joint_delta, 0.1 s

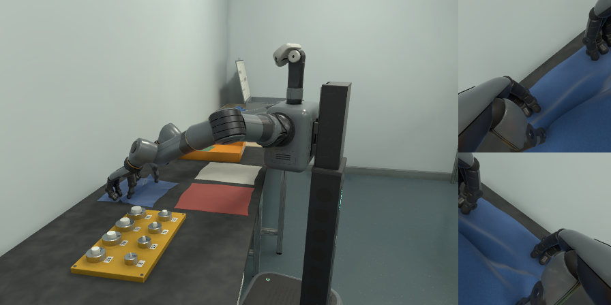R joints 83 -1 -76 62 45 -66 75, 593 264 16, -1 7 -100, 97 26 1, 70, tips 17 -1 123, 27 87 125, 6 85 123, -16 86 121. L joints 48 104 -70 115 66 -31 52, 560 436 17, 2 -7 -100, -99 -12 -2, 27, tips 17 -29 123, 26 -70 125, 6 -74 124, -14 -67 121. Torso joints 565. Base. Camera -244 1351 523, 37 -88 -28, -92 -39 2

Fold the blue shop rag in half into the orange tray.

R500494500485508505492497t500508500i500500500m500509502r500500500 L499496498495503499497503t500504501i500500500m500502500r500500500 B500500500
